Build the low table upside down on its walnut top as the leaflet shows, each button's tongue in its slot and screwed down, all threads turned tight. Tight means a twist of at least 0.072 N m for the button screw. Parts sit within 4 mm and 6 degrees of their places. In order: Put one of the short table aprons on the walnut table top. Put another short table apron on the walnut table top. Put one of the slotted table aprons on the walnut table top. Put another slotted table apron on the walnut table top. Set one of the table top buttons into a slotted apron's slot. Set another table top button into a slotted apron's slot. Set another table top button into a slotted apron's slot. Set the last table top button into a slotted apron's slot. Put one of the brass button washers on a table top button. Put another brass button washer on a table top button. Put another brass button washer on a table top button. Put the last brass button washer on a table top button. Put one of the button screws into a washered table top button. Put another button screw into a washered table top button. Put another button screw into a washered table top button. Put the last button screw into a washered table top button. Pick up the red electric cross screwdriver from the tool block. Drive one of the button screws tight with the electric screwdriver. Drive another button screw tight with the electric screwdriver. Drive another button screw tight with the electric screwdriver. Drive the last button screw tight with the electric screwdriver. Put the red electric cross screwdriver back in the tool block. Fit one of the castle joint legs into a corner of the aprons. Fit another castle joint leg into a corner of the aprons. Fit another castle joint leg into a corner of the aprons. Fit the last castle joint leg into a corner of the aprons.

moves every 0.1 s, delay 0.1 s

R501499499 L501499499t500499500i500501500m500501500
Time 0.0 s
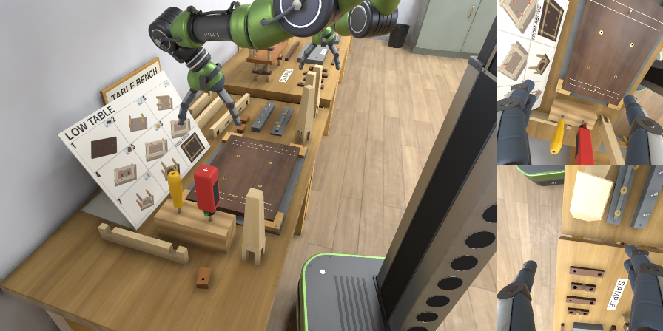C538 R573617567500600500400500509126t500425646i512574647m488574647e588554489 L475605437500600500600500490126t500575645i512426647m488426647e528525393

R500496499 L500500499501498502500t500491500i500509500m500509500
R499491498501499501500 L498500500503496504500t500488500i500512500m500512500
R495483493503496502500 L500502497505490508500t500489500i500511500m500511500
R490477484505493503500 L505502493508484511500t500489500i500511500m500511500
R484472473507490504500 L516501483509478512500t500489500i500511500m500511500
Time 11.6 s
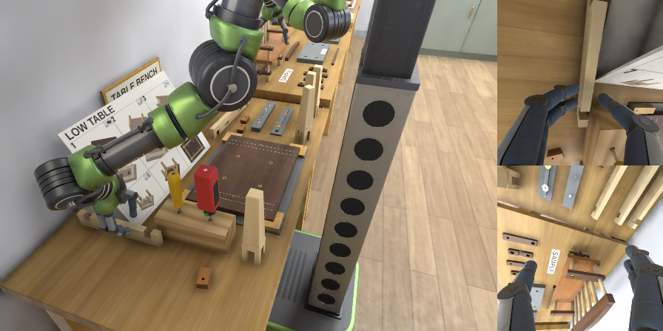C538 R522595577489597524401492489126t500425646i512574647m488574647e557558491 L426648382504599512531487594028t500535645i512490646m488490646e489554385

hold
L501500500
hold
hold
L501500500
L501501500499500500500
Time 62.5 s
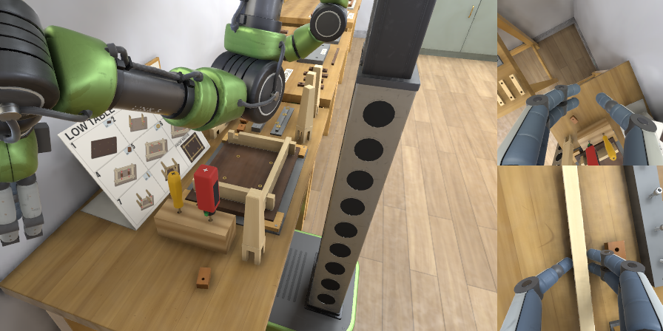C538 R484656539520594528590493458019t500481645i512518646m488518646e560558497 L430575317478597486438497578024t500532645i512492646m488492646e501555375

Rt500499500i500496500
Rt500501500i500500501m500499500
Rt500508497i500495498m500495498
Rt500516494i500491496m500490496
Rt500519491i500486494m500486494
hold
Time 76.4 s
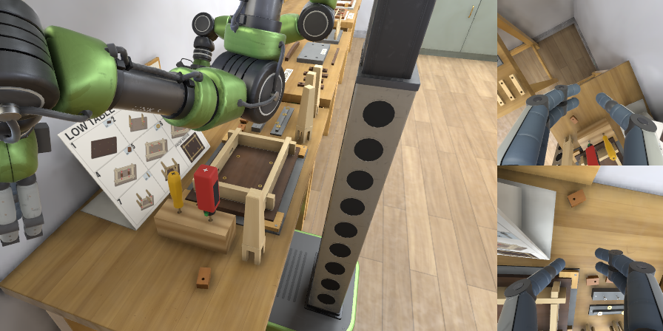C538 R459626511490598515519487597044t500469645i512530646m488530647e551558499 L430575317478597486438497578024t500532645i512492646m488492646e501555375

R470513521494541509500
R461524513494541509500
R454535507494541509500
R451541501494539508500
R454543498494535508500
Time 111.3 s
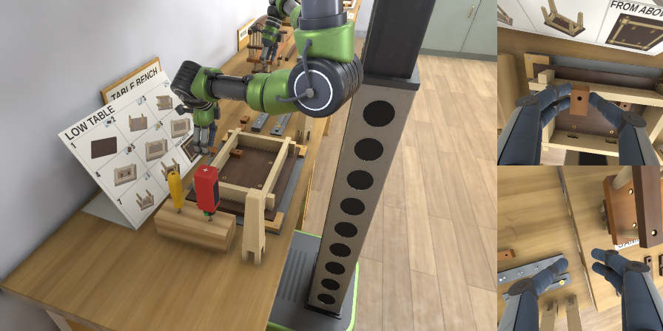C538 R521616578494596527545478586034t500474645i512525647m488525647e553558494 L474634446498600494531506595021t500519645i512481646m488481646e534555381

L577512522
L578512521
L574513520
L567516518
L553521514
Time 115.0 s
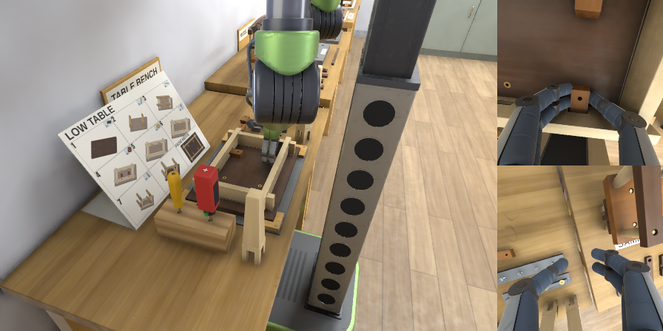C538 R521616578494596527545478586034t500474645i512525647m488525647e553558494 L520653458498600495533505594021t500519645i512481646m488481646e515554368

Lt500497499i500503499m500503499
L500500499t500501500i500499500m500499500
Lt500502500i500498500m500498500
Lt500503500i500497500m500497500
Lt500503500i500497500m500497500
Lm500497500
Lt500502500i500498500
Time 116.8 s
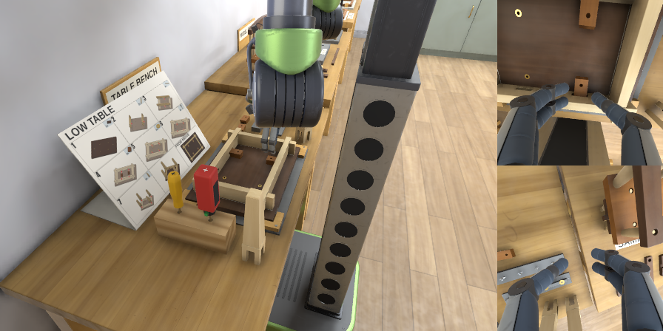C538 R521616578494596527545478586034t500474645i512525647m488525647e553558494 L519640458498600495533505594034t500526645i512475646m488475646e515553363

hold
R497502498501496499500t500498500i500503500m500503500 L497495497
R494506496502492498500 L492488494
R487512490503483496500m500502500 L480477486500499501500
R482518484503474494500 L468468478
R478522478502467492500 L456462471500499502500
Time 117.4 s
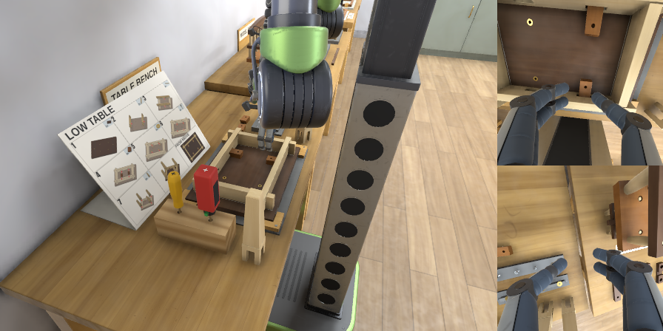C538 R518619577494596529534475591038t500472645i512527647m488527647e553558494 L515635455498600495532505595034t500526645i512475646m488475646e517552361

R476524474501464492500 L450459467500498502500
R476525471500462492500 L446457465500498503500
R477526469500462492500 L445457464500498503500
R478526467499461493500 L445457464500498503500
R479526466498461493500 L444457464499498503500
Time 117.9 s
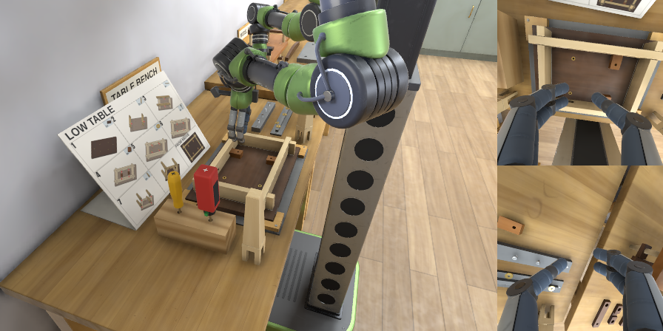C538 R508629565490596526480473594039t500472645i512527647m488527647e554558495 L493618441495600496529505595034t500526645i512475646m488475646e540547358

R480525464496462493500 L444457464499498503500
R481524462495462493500 L443457463499498503500
R483523460495462493500 L443457463500498503500
R486523460494462493500 L443457462500498503500
R490522461493465493500 L445458460500497504500
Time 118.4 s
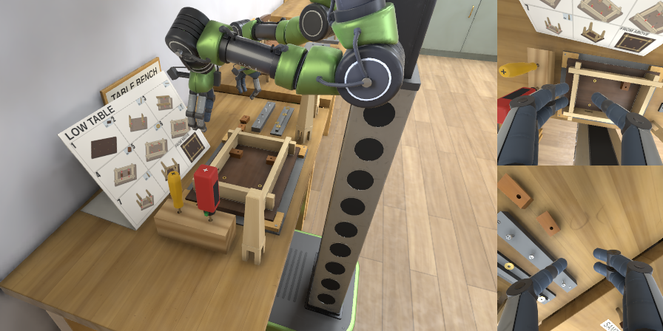C538 R500640549489598514430482569039t500472645i512528647m488527647e554558497 L470600427491600497526506596034t500526645i512475646m488475646e552550380

R494521464493469493500 L448459457500495506500
R499518472494478494500 L454460452501492510500
R502513481495486495500 L460461447502488514500
R503507490497493497500 L468463443503486517500
L474466443504486517500
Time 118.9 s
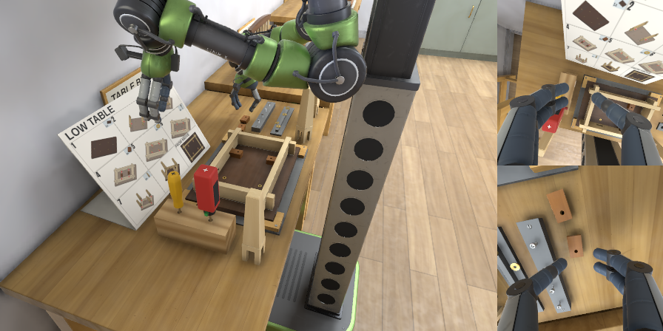C538 R498648537495600502409495540039t500472645i512528647m488527647e552558499 L449583407479598498515505599034t500526645i512475646m488475646e540555396

L482473452503489514500
R501500499 L489481465502492509500
L495490480501496505500
hold
hold
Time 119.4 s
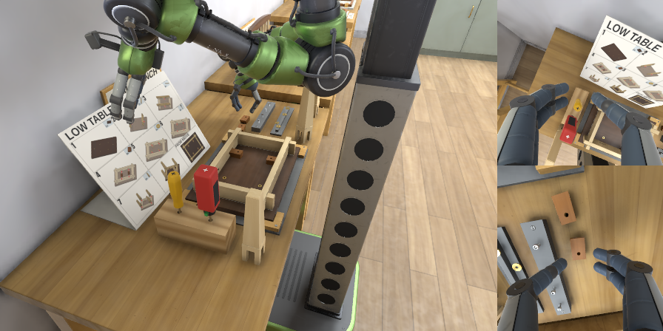C538 R498649536496600502408496539039t500472645i512528647m488527647e551558499 L442573391464593499502502600034t500526645i512475646m488475646e536556403

hold
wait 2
R501506500
R501514500
R502522500
R502525499500501500500
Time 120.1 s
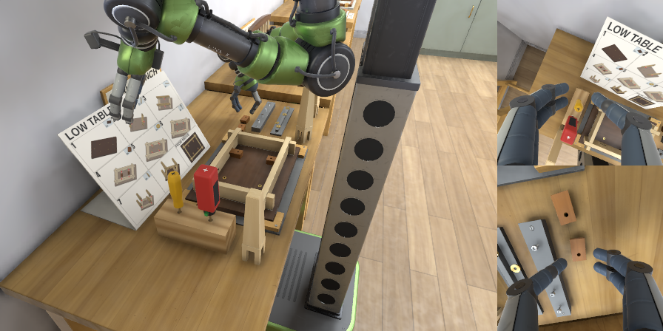C538 R498650536496600502408496539039t500472645i512528647m488527647e551558500 L442573391463593498502502600034t500526645i512475646m488475646e536556403

R501521499
R501514500
R501507500
hold
hold
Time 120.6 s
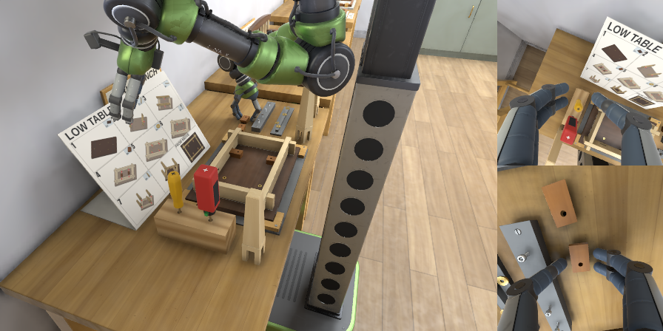C538 R499658536496600502408496540039t500472645i512528647m488527647e547558502 L442573391464593498502502600034t500526645i512475646m488475646e536556403

hold
Rt500503500i500496500m500496500
Rt500504500i500495500m500495500
Rt500504500i500495500m500495500
Rt500504500i500495500m500495500
Rt500504500i500495500m500495500
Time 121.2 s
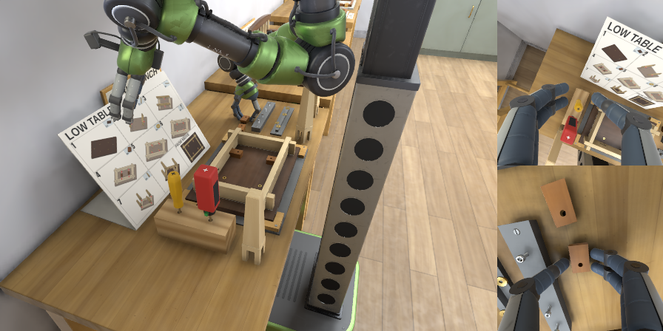C538 R499659536496600502408496539030t500476645i512523647m488523647e547558502 L442573391464593498502502600034t500526645i512475646m488475646e536556403

Rt500504500i500495500m500495500
Rt500504500i500495500m500495500
Rt500501500i500499500m500499500
Rt500505498i500496498m500496498
Rt500510496i500492497m500492497
Rt500513495i500490496m500490496
R500498499t500512496
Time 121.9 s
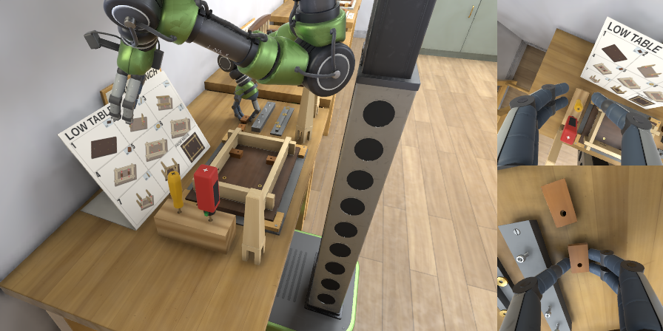C538 R499659536496600502408496539022t500480645i512518646m488518646e547558502 L442573391464593498502502600034t500526645i512475646m488475646e536556403

R500495499i500490497m500490497
R500490498
R499484495500502501500
R496476484501509501500
R491470470501518502500
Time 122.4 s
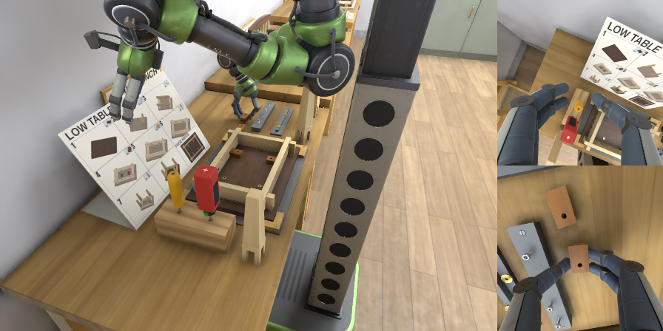C538 R498655535495600502409495541021t500480645i512518646m488518646e549558501 L442573391464593498502502600034t500526645i512475646m488475646e536556403

R488466452500528502500
R487465438499534501500
R489465428498538499500
R491466425497539498500
R492466423497540498500
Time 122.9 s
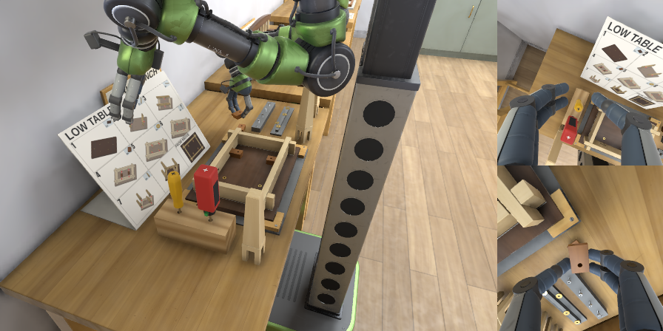C538 R493641513496600505434493575021t500480645i512518646m488518646e560558496 L442573391464593498502502600034t500526645i512475646m488475646e536556403

R491467423497541499500
R491473422498541500500
R491481421498540500500
R492493419498539500500
R493504418498537501500
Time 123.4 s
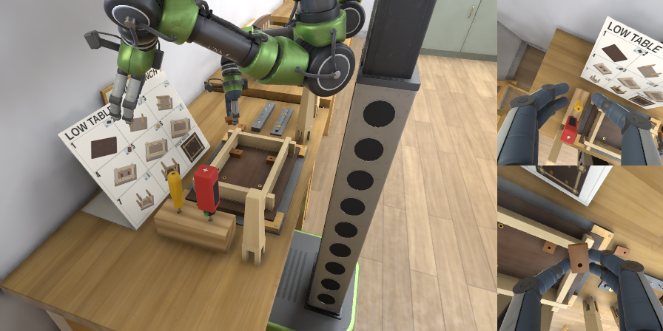C538 R489630480500600506486494599021t500480645i512518646m488518646e570556499 L442573391463593498502502600034t500526645i512475646m488475646e536556403

R494514418499532501500
R494521419499527501500
R493527426498520501500
R494532435498514501500
R496535454499508501500
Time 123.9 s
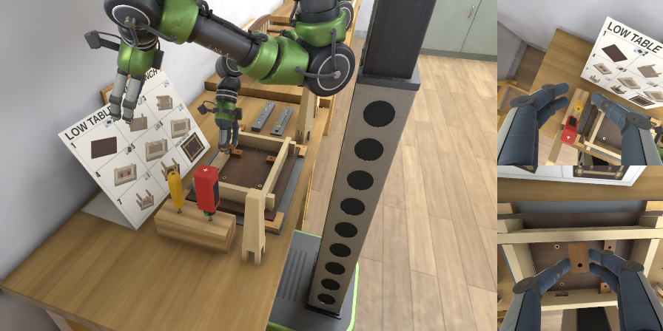C538 R486637448502600505527494596021t500480645i512518646m488518646e562557505 L442573391464593498502502600034t500526645i512475646m488475646e536556403

R498536471
R499530487499502501500 L501499500
R500522495
R500512499
R500505500
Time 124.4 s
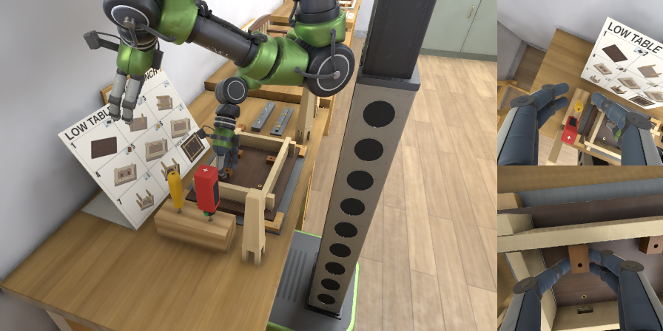C538 R485650437502600504532495594021t500480645i512518646m488518646e552558500 L442573391464593498502502600034t500526645i512475646m488475646e536556403

hold
hold
R501500500
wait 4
R501502501
R501504502501500501500
R501505502
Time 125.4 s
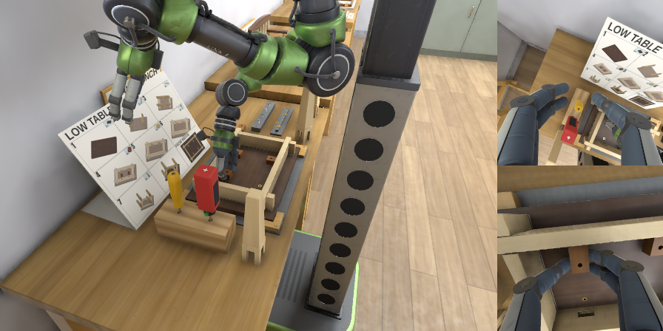C538 R485651437502600504532496595021t500480645i512518646m488518646e552558499 L442573391464593498502502600034t500526645i512475646m488475646e536556403

R500504501
R499503501
R498502501
R497501502
R496500502
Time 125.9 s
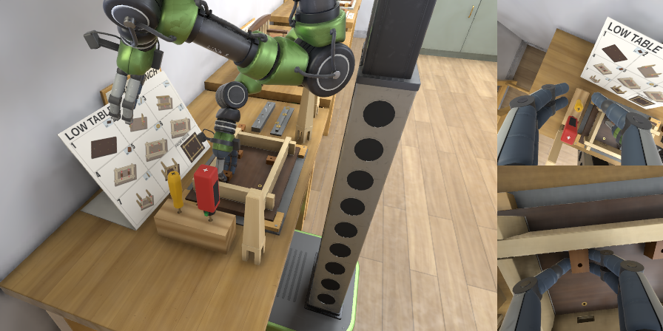C538 R484653438501600505532495594021t500480645i512518646m488518646e551558499 L442573391464593498502502600034t500526645i512475646m488475646e536556403

R496500502
R497500501
R498500501
hold
hold
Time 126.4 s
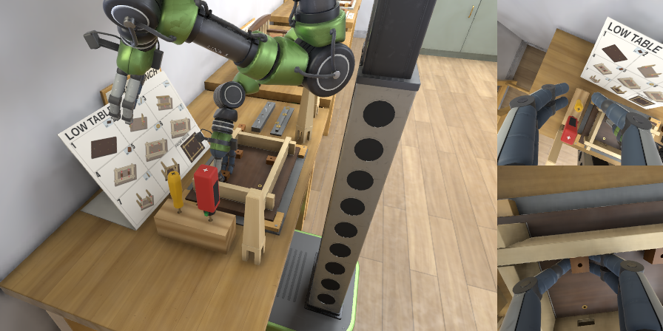C538 R483653439501600505532495594021t500480645i512518646m488518646e550558498 L442573391464593498502502600034t500526645i512475646m488475646e536556403

hold
Rt500508498i500492498m500492498
Rt500503499i500497499m500497499
Rt500499500i500501500m500501500
Rt500498500i500502500m500502500
Rt500497500i500503500m500503500
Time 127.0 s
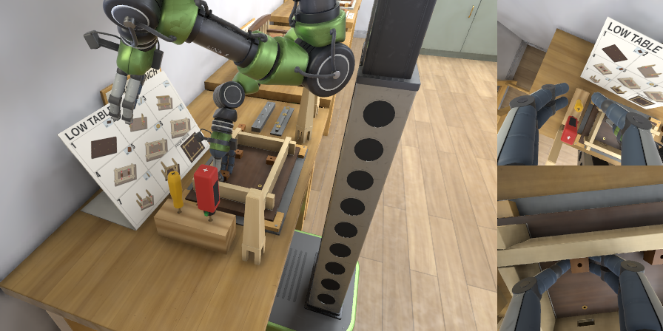C538 R482653439501600505532495594025t500478645i512520647m488520647e550558498 L442573391464593498502502600034t500526645i512475646m488475646e536556403

Rt500497500i500504500m500504500
Ri500504500m500504500
Ri500503500m500503500
R501499500t500499500i500502500m500502500
R501496500
R501492500
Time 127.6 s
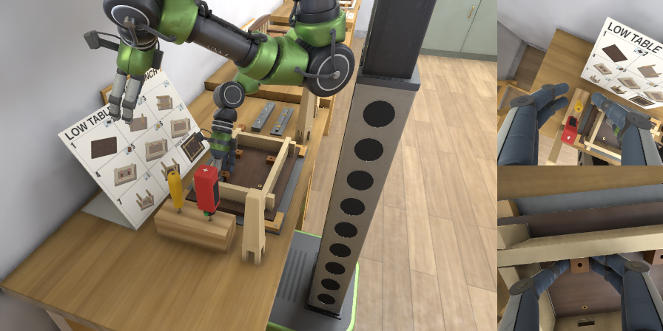C538 R482653439501600505532495594033t500475645i512524647m488524647e550558498 L442573391464593498502502600034t500526645i512475646m488475646e536556403

R501481500
R501472500
R501469500
R501472500
R501481500
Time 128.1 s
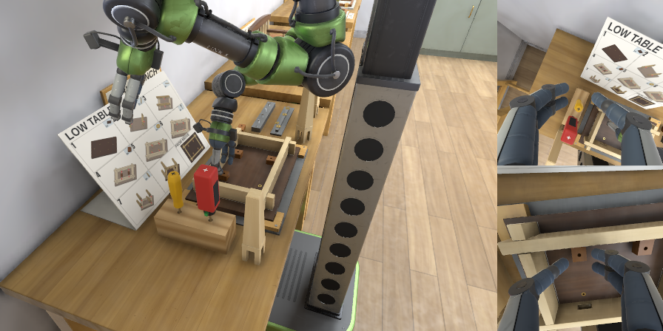C538 R482644439501600505533495594033t500474645i512525647m488525647e553558500 L442573391464593498502502600034t500526645i512475646m488475646e536556403

hold
hold
hold
hold
R501498509t500491501i500509500m500509500
R502497521500499500500t500489501i500511500m500511500
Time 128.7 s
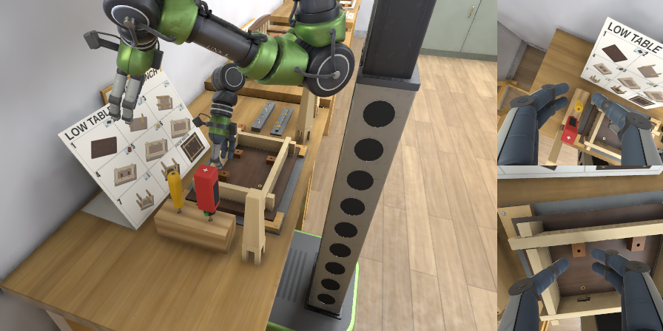C538 R483640439501600505532495594034t500474645i512525647m488525647e554558501 L442573391464593498502502600034t500526645i512475646m488475646e536556403

R504494540500497500500t500491500
R506491556500496500500
R507489569500495500500
R508489575500495500500
R509490577500496500500
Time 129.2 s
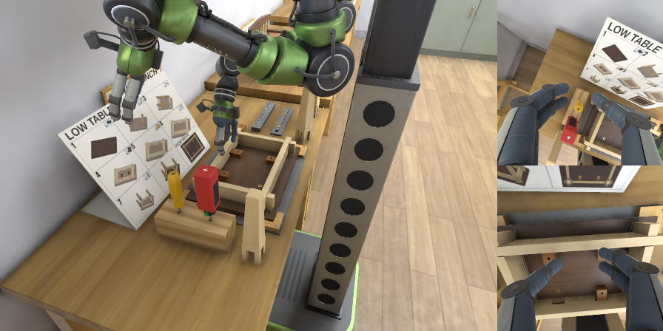C538 R484637459501600504528495596055t500464645i512535647m488535647e564557505 L442573391464593498502502600034t500526645i512475646m488475646e536556403

R510492578500497500500
R511495578500497500500
R512498578
R512505576
R514513573502498499500
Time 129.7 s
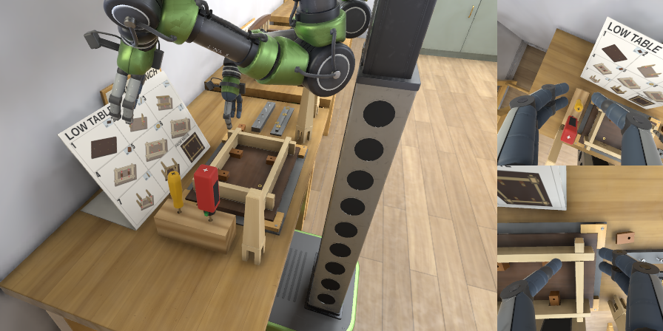C538 R488635492500600503524497597055t500464645i512535647m488535647e574555497 L442573391463593498502502600034t500526645i512475646m488475646e536556403

R515525564502498499500
R514534554501497499500
R511533538
R508527524
R504516511
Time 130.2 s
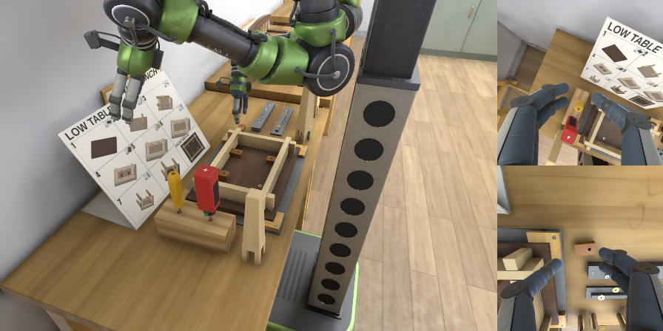C538 R493645515501600503521497598055t500464645i512535647m488535647e567557491 L442573391463593498502502600034t500526645i512475646m488475646e536556403

R502507504
hold
hold
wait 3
R501507500
R502514500501500501500
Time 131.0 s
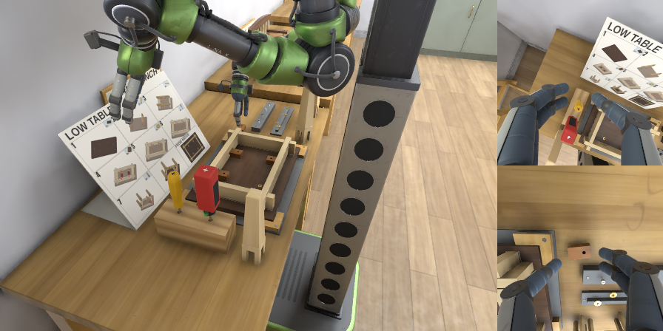C538 R494648517501600504521496598055t500464645i512535647m488535647e564557491 L442573391464593498502502600034t500526645i512475646m488475646e536556403

R502522500
R502525500
R501521500
R501514500500501500500
R501507500
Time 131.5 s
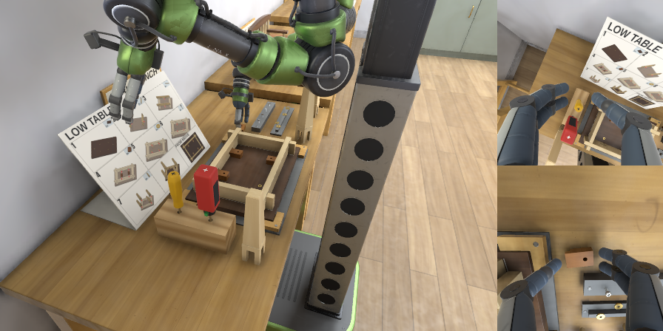C538 R494657517501600505521495598055t500464645i512535647m488535647e562557493 L442573391463593498502502600034t500526645i512475646m488475646e536556403

hold
hold
hold
Rt500504500i500496500m500496500
Rt500505500i500495500m500495500
Rt500505500i500495500m500495500
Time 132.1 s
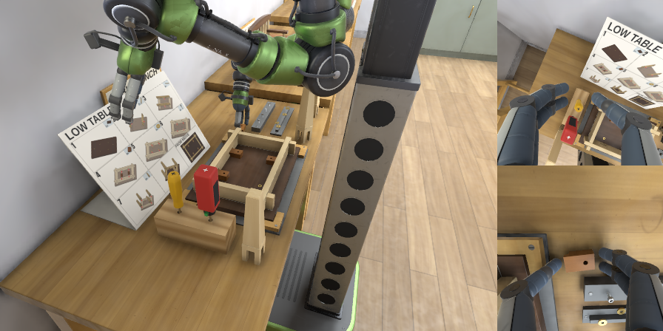C538 R495658517501600504521495598054t500464645i512535647m488535647e561558493 L442573391463593498502502600034t500526645i512475646m488475646e536556403

Rt500505500i500495500m500495500
Rt500505500i500495500m500495500
Rt500505500i500495500m500494500
Rt500499500i500498500m500499500
Rt500505499i500496499m500496499
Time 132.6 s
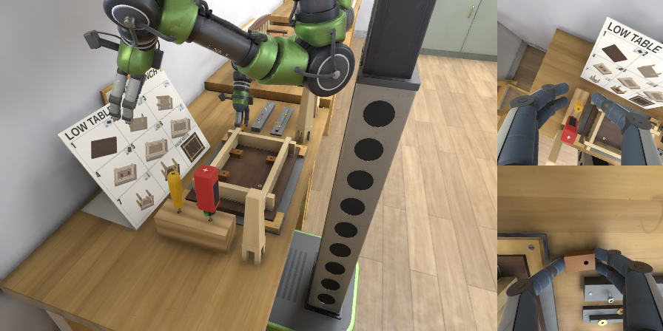C538 R495658517501600504521495598041t500470646i512528647m488528647e561558493 L442573391463593498502502600034t500526645i512475646m488475646e536556403

Rt500510497i500493498m500493498
Rt500515496i500490497m500490497
Rt500513496
R500498500t500513496i500490497m500489497
R500495500
R500490499500499500500t500513497
R501484497500498500500
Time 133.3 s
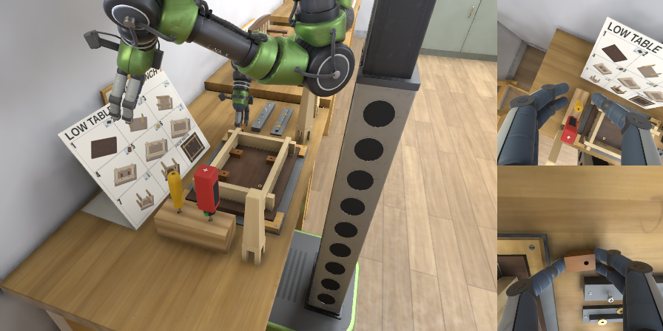C538 R494658517501600504521495598038t500472645i512527646m488527647e561558493 L442573391464593498502502600034t500526645i512475646m488475646e536556403

R502471489500494500500
R503459480500489500500
R505449467499482500500
R506444457499477500500
R507444450499473500500
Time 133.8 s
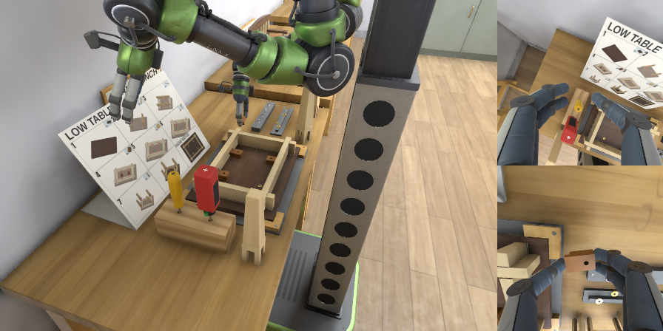C538 R495645511500600505510495599038t500472645i512527646m488527646e568556491 L442573391464593498502502600034t500526645i512475646m488475646e536556403

R506450446499471500500
R505466441499468500500
R503483435499466499500
R503501430499464499500
R501512426499463499500
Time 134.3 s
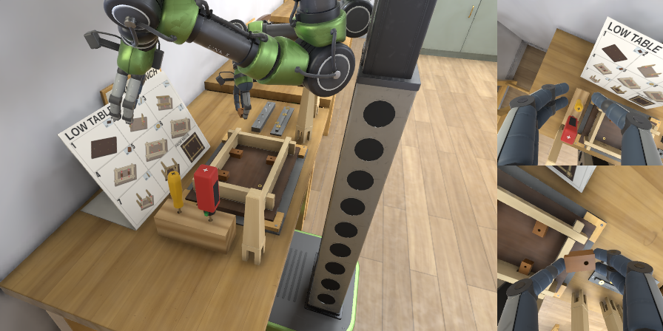C538 R497627488498600504468496595038t500472645i512527646m488527646e577555498 L442573391463593498502502600034t500526645i512475646m488475646e536556403

R501518423499463500500
R502520422499463500500
R504521422499464500500
R505522423499465500500
R506523430499468500500
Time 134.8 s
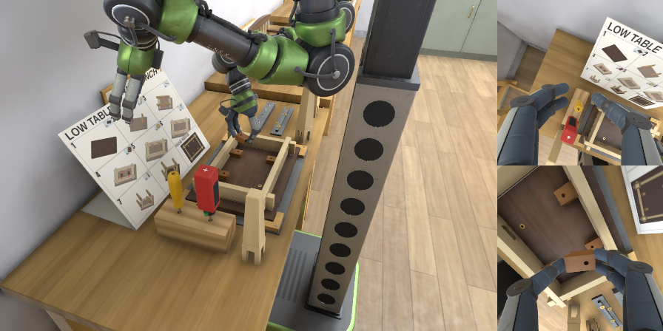C538 R497634457497600504424495565038t500472645i512527646m488527646e561558504 L442573391464593498502502600034t500526645i512475646m488475646e536556403

R505525439499472500500
R504529457499480500500
R503531474499488500500
R502527489
R502520496
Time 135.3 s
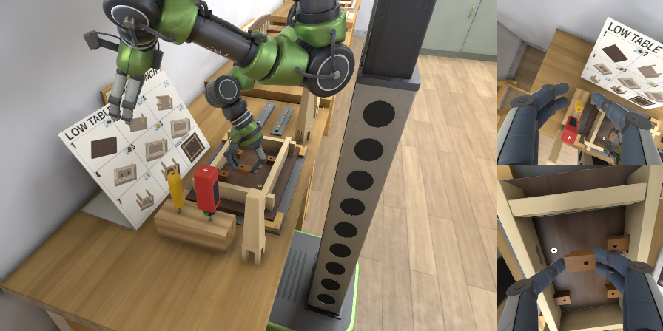C538 R499645434496600502406495534038t500472645i512527646m488527646e544558493 L442573391464593498502502600034t500526645i512475646m488475646e536556403

R501511500
hold
hold
hold
hold
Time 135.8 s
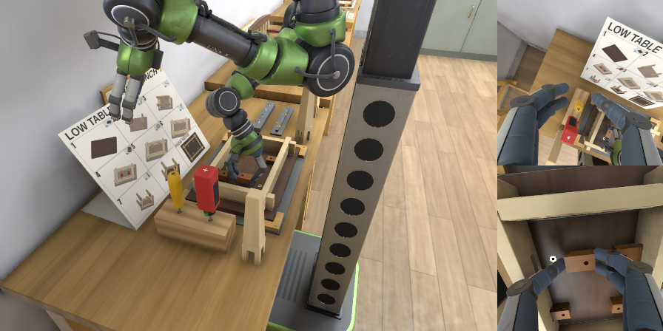C538 R499650433496600502406496532038t500472645i512527646m488527646e542557490 L442573391464593498502502600034t500526645i512475646m488475646e536556403

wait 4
R501502500
R502505500
R502506500
R501505500
hold
hold
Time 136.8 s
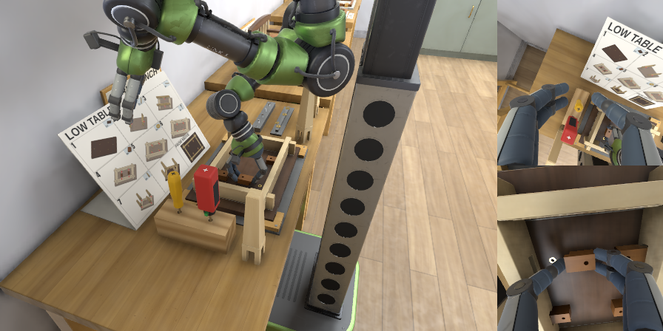C538 R499652433496600502406496532038t500472645i512527646m488527646e542557490 L442573391464593498502502600034t500526645i512475646m488475646e536556403

hold
Rt500510498i500492499m500492498
Rt500503499i500497499m500497499
Rt500499500i500501500m500501500
Rt500498500i500502500m500502500
Rt500497500i500503500m500503500
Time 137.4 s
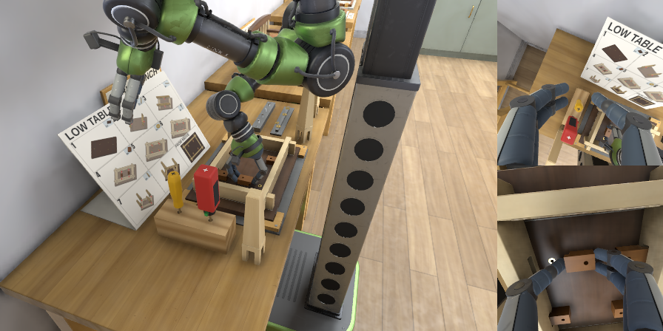C538 R499652433496600501406496532041t500471645i512528646m488529647e542557490 L442573391464593498502502600034t500526645i512475646m488475646e536556403

Rt500496500i500504500m500504500
Rt500496500i500504500m500504500
hold
Rt500498500i500502500
Rm500501500
R501499500
R501497500
R501493500
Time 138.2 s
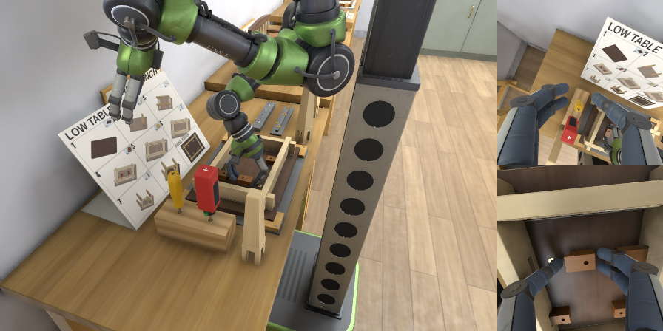C538 R499652433496600501406496532051t500465645i512533646m488533646e542557490 L442573391464593498502502600034t500526645i512475646m488475646e536556403

R501486500
R501479500
R501475501
R501477501
R501484501
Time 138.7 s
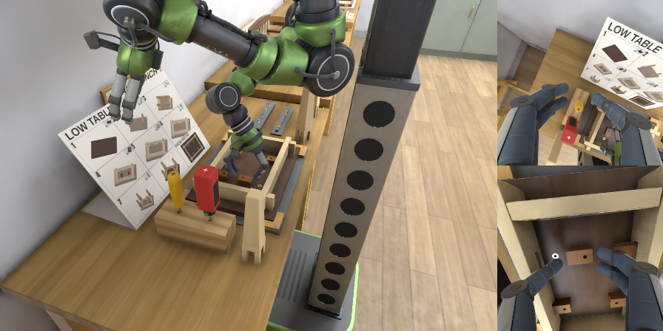C538 R499646433496600501406496532051t500465645i512534646m488534646e544558492 L442573391464593498502502600034t500526645i512475646m488475646e536556403

hold
R501498500
hold
hold
hold
